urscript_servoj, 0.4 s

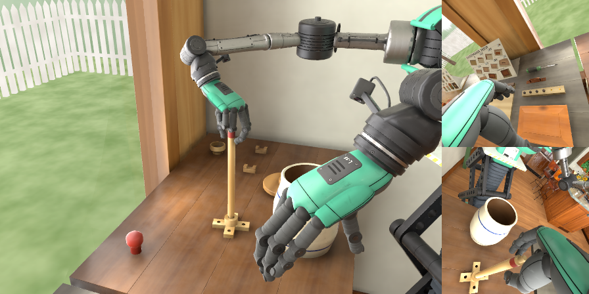R joints 93 32 -94 45 127 -105 -115, 531 -232 273, 0 1 -100, -67 74 0, 31, tips 14 24 125, 24 69 125, 7 69 125, -10 40 66, -22 39 59. L joints 47 41 -18 105 42 -97 24, 539 280 340, 0 0 -100, -100 0 0, 96, tips 15 12 123, 21 -106 124, 4 -106 125, -13 -107 122, -28 -104 102. Torso joints 348. Base. Camera 710 626 652, -16 -89 -42, -98 18 -1
servoj([1.6308, 0.5539, -1.6433, 0.7907, 2.2138, -1.8329, -1.9997]) # right
rq_move(174) # right
set_thumb([0.014, 0.024, 0.125]) # right
set_index([0.024, 0.069, 0.125]) # right
set_middle([0.007, 0.069, 0.125]) # right
set_ring([-0.010, 0.040, 0.066]) # right
set_little([-0.022, 0.039, 0.059]) # right
servoj([0.8272, 0.7241, -0.3171, 1.8329, 0.7379, -1.6997, 0.4126]) # left
rq_move(0) # left
set_thumb([0.015, 0.012, 0.123]) # left
set_index([0.021, -0.106, 0.124]) # left
set_middle([0.004, -0.106, 0.125]) # left
set_ring([-0.013, -0.107, 0.122]) # left
set_little([-0.028, -0.104, 0.102]) # left
set_torso([0.348])
set_base([0.000, 0.000, 0.0000])

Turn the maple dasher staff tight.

servoj([1.6934, 0.3480, -1.8730, 0.5588, 2.2383, -2.0203, -2.4400]) # right
set_thumb([0.015, 0.023, 0.124]) # right
set_middle([0.007, 0.070, 0.125]) # right
set_little([-0.021, 0.039, 0.059]) # right
servoj([0.8338, 0.7241, -0.3147, 1.8309, 0.7421, -1.7046, 0.4108]) # left
set_torso([0.345])
set_base([0.000, 0.000, 0.0005])
